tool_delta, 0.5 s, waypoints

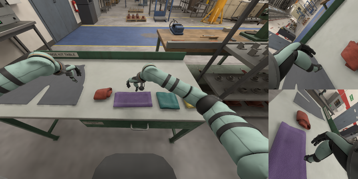R -11 458 407, -2 100 2, -83 -3 56, 47, tips 12 9 104, 17 69 105, 3 69 105. L -346 367 414, 0 100 8, 0 8 -100, 39, tips 12 -13 104, 18 -65 105, 3 -65 105. Base. Head 0 42. Camera 752, 0 76 65, 100 0 0

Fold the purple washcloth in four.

R580570544500502432501t500500500i500499500m500500500 L500500500500500500501t500500500m500500500 B500500500 E499500
